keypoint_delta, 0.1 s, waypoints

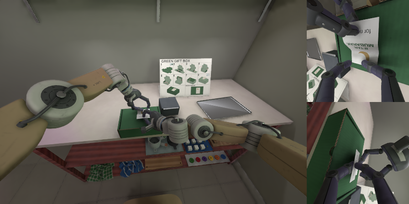R -50 405 367, -57 45 69, -20 -89 42, 0, tips 0 -13 147, 0 -2 143. L -55 424 443, 49 87 7, -86 50 -11, 23, tips 0 17 143, 0 -23 147. Base. Head -6 40. Camera 1325, 0 64 76, 100 0 0

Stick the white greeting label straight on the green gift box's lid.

R500500499501499502501499502t500511496i500489494 L501505499493504499511493501t500511504i500500500 B499500500 E499500
